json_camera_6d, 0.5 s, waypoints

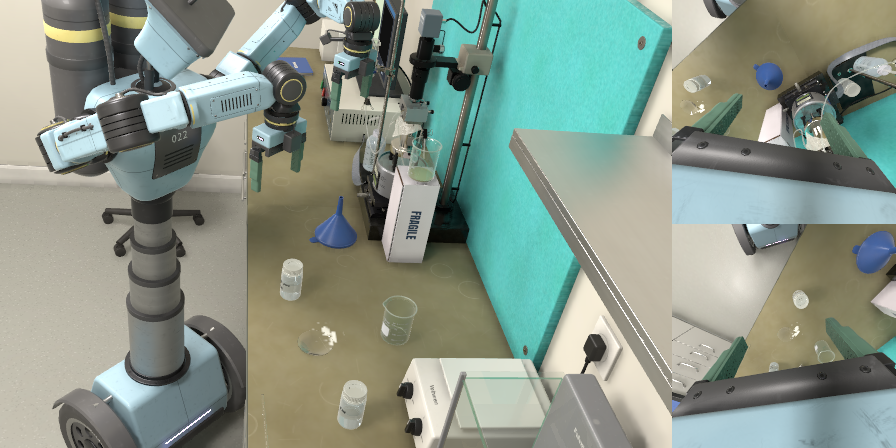R -124 -101 1478, -12 81 57, 63 -38 68, 110. L 35 -312 1764, -12 81 57, 63 -39 68, 110. Camera 1118, 12 -81 -57
{"right": {"position": [-0.124, -0.101, 1.478], "rotation": [-0.770, -0.436, 0.465, 0.627, -0.384, 0.678], "gripper": 0.110}, "left": {"position": [0.035, -0.312, 1.764], "rotation": [-0.771, -0.436, 0.464, 0.626, -0.385, 0.678], "gripper": 0.110}}

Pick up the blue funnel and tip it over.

{"right": {"position": [-0.112, -0.101, 1.515], "rotation": [-0.838, -0.344, 0.423, 0.544, -0.466, 0.698], "gripper": 0.048}, "left": {"position": [0.019, -0.298, 1.767], "rotation": [-0.774, -0.382, 0.504, 0.617, -0.280, 0.735], "gripper": 0.049}}
